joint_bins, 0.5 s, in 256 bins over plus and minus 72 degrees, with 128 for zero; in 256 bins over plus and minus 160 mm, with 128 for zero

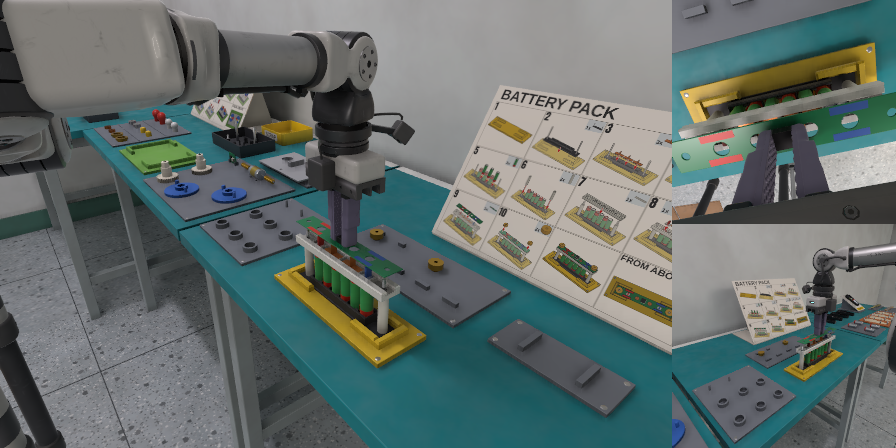R joints 101 108 -88 119 -73 84 18, 561 -264 118, -1 -1 -100, 0 -100 1, 15. Torso joints 586. Base. Camera 230 -702 409, 53 72 -45, 80 -59 -1

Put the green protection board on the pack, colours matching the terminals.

128 128 127 129 127 127 129 22 128 128 128 128
